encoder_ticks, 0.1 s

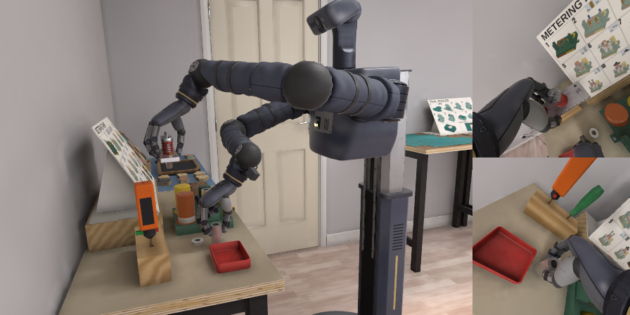R joints 72 -3 -93 84 35 -86 90, 515 136 50, 0 -1 -100, 100 1 0, 22, tips 16 27 124, 23 64 125, 6 65 125, -10 43 56, -22 42 51. L joints 99 32 -87 93 66 -80 63, 625 106 272, 0 0 -100, -100 -1 0, 38, tips 15 -21 125, 21 -74 125, 4 -74 125, -12 -74 122, -28 -70 109. Torso joints 736. Base. Camera 644 990 426, -22 -95 -20, -97 23 -5
2862,2014,991,3007,2442,1069,3074,22,16,27,124,23,64,125,6,65,125,-10,43,56,-22,42,51,3179,2410,1058,3105,2794,1139,2769,38,15,-21,125,21,-74,125,4,-74,125,-12,-74,122,-28,-70,109,736,0,0,2048

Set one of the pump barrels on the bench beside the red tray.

2859,2015,989,3007,2437,1072,3076,7,18,48,118,22,54,122,6,54,121,-11,42,56,-22,42,51,3180,2411,1059,3106,2795,1138,2769,23,16,-52,115,20,-57,122,5,-64,123,-13,-69,121,-28,-70,109,736,0,0,2048
